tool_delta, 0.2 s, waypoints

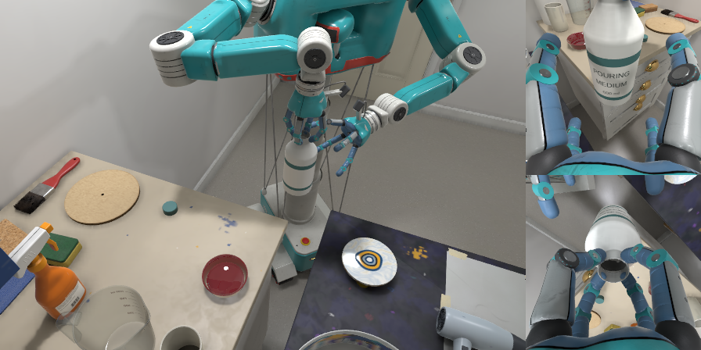R 105 531 652, 0 100 0, -45 0 -89, 27, tips 0 -20 123, 20 0 122, 0 20 123, -20 0 123. L 177 611 694, -83 27 -48, -52 -68 51, 126, tips 0 73 123, 73 0 123, 0 -73 123, -73 0 123. Camera 760, 1 72 70, 100 -2 0

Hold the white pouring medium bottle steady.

R500501499499502500486t500523487i470500481m500468479r531500480 L500500559500500500500
